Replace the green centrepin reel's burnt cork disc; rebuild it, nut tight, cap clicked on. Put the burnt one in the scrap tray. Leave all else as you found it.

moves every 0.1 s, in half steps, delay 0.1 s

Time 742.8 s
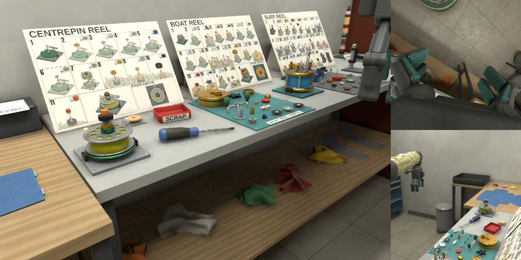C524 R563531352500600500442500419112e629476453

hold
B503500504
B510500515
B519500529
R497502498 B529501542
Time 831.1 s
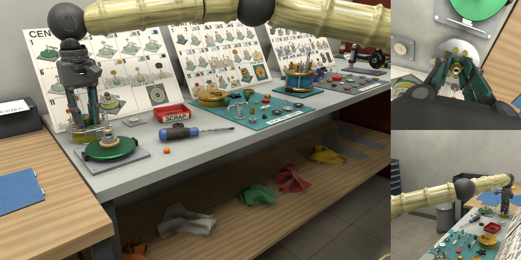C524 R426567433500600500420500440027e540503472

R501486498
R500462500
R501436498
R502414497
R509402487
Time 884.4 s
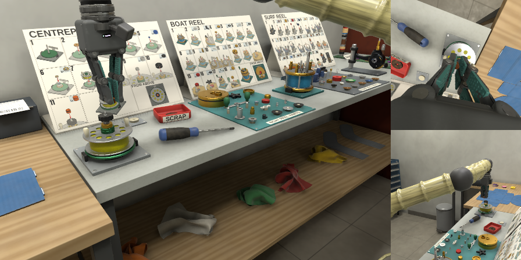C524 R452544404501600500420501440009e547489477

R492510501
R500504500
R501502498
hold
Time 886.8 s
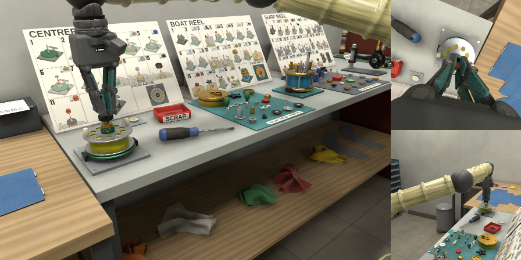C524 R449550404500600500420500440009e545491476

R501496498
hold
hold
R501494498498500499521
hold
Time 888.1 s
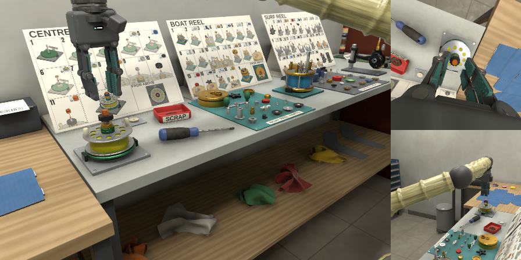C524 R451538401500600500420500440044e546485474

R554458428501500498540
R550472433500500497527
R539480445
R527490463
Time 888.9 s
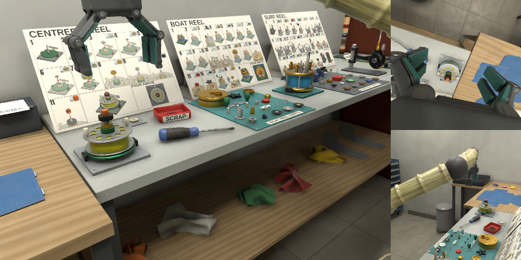C524 R466526380500600500420500440112e548476468

hold
hold
hold
hold
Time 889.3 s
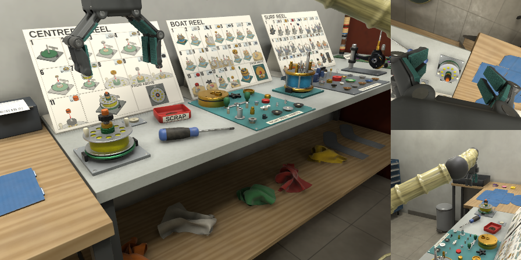C524 R466526380500600500420500440112e548476468

hold
hold
hold
hold
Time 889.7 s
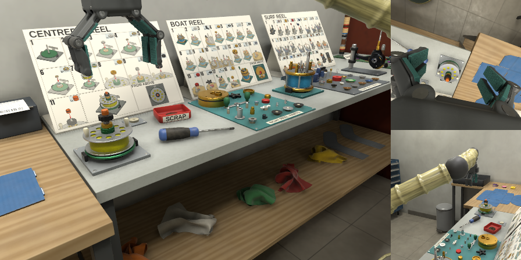C524 R466526380500600500420500440112e548476468

done
